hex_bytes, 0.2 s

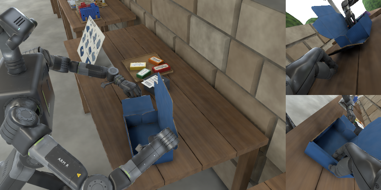R -1 912 755, 0 100 0, -30 0 95, 4, tips 15 35 124, 21 55 125, 3 54 125, -13 52 122, -27 52 109. L -99 956 1184, 43 81 -40, -59 59 55, 0, tips 14 -42 124, 22 -51 126, 4 -53 125, -13 -51 122, -28 -53 109. Base. Camera 973, -4 61 79, 100 6 0

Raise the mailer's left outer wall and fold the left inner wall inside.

7FC7FE815800800800FE98078637C78017C97E68027DF7F780080080080080080080D7CE7D281E7F7807FFF7F88548138147968178007B98068007B880C7F27B980D800800800
